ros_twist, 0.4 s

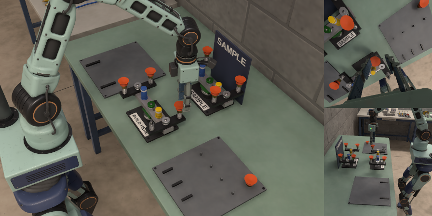R 490 -45 1040, 0 0 -100, -23 -97 0, 51. Base. Camera 32 -833 1935, 30 63 -72, 90 -43 0

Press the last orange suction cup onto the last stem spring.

twist: {linear: {x: 0.079, y: -0.230, z: -0.030}, angular: {x: 0.00, y: -0.01, z: -0.02}}
gripper: {position: 0.054}
cmd_vel: {linear: {x: 0.000, y: 0.000}, angular: {z: 0.000}}
